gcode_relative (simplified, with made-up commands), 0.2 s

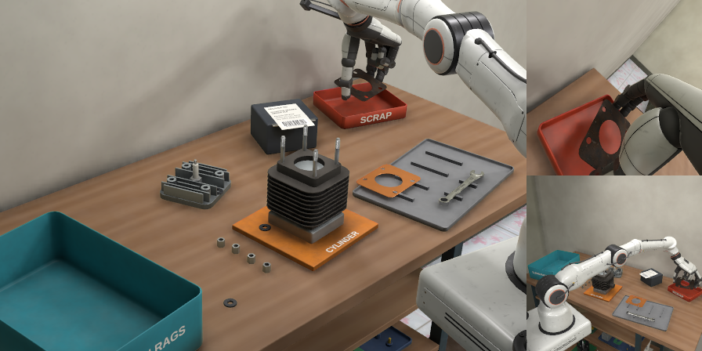R 888 -208 79, 0 0 -100, 40 -91 0, 110, tips 22 1 177, 33 131 178, 9 132 178, -14 61 79, -31 60 72. Base. Camera -661 964 904, 75 -44 -49, -49 -87 2

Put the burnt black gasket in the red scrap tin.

G91 G1 X2.2 Y0.7 Z-1.3 A0.0 B0.0 C0.0 S94.8
